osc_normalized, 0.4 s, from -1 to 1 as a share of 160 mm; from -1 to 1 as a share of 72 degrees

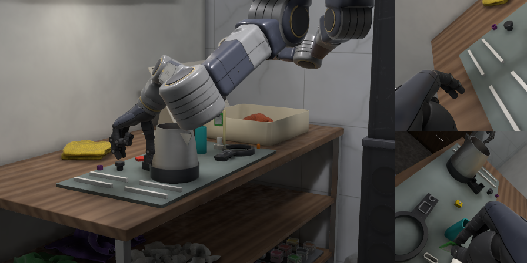R 553 -322 135, 0 0 -100, -6 100 0, 0, tips 15 37 124, 17 50 125, 6 44 66, -10 40 59, -21 40 53. L 439 252 123, 1 0 -100, -100 -4 -1, 69, tips 15 -5 124, 23 -89 125, 6 -89 125, -10 -41 66, -22 -39 60. Base. Camera -445 1311 456, 54 -82 -20, -83 -55 -1

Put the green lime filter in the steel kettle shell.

[-0.131, 0.477, 0.195, 0.009, 0.010, 0.199, 0.99, 0.000, 0.000, 0.000, 0.000, 0.000, 0.000, 0.000, 0.000, -0.011, 0.000, 0.000, 0.000, -0.003, 0.007, -0.013, 0.001, 0.000, 0.000, 0.000, 0.000, 0.000, -0.43, 0.000, 0.000, 0.000, 0.000, 0.000, 0.000, 0.000, 0.000, 0.000, 0.000, 0.000, 0.000, 0.000, 0.000, 0.000, 0.000, 0.000, 0.000]
